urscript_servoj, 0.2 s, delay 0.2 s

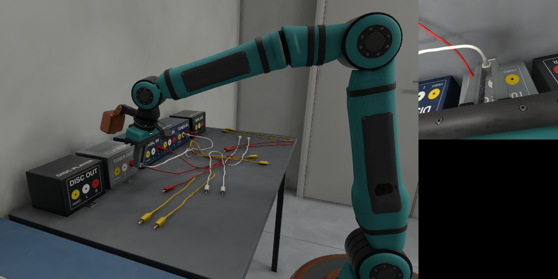R joints -4 7 101 -4 57 14, 771 39 875, 26 -4 -97, 14 99 -1, 12. Camera 360 769 1198, 24 -93 -29, -97 -25 1
servoj([-0.0746, 0.1223, 1.7713, -0.0747, 0.9914, 0.2489])
rq_move(228)

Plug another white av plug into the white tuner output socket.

servoj([-0.0707, 0.1528, 1.7626, -0.0677, 0.9670, 0.2376])
rq_move(255)
